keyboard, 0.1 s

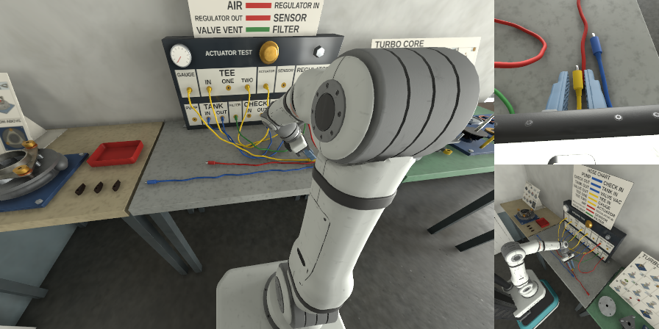R 243 405 480, 70 71 1, 2 -1 -100, 19. Base. Camera 1278, 0 69 72, 100 0 0

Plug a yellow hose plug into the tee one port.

> f2 w3
